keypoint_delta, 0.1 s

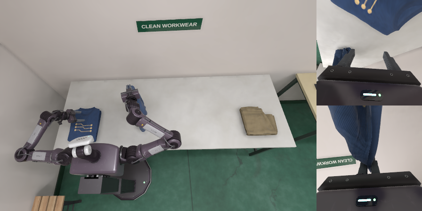R -240 941 602, -26 34 90, -96 -1 -27, 8. L -727 1308 545, 49 82 29, -51 0 86, 80. Base. Camera 1554, -4 90 44, 100 4 0

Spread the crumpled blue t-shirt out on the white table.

R500489500495499498504499500 L499489500
